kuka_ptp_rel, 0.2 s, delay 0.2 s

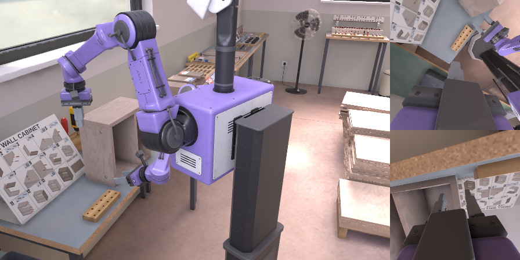R joints 82 -12 41 88 -20 89 108, 485 114 857, 89 27 -38, -30 95 0, 47. L joints 168 1 -5 108 20 -71 -27, 460 280 1170, 0 0 -100, -67 -74 0, 0. Torso joints 828. Base. Camera -581 837 1663, 61 -68 -42, -74 -67 1

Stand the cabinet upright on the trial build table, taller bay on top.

R: PTP_REL {A1 -1.12, A2 0.72, A3 1.65, A4 -4.95, A5 1.55, A6 -5.88, A7 0.35}
R: GRIP(39.2)
L: PTP_REL {A1 -0.13, A2 0.02, A3 0.00, A4 -0.13, A5 0.01, A6 -0.03, A7 0.00}
